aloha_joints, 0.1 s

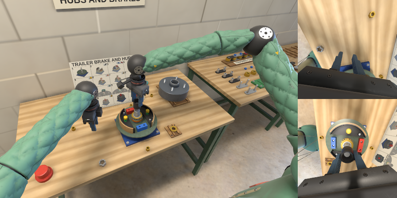R joints 125 3 -110 90 -55 75 -36, 678 239 197, 0 0 -100, 93 38 0, 38. L joints 122 72 -115 114 101 -91 -72, 663 460 121, 0 0 -100, 93 -38 0, 30. Torso joints 495. Base. Camera 98 456 757, 68 -33 -66, -39 -92 6
[2.126, 1.258, -2.000, 1.988, 1.755, -1.594, -1.259, 0.27, 2.175, 0.047, -1.922, 1.576, -0.956, 1.303, -0.622, 0.35, 0.495, 0.000, 0.000, 0.000]

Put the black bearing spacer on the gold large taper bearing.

[2.126, 1.258, -2.000, 1.988, 1.755, -1.594, -1.259, 0.27, 2.173, 0.047, -1.923, 1.580, -0.958, 1.299, -0.619, 0.26, 0.495, 0.000, 0.000, 0.000]
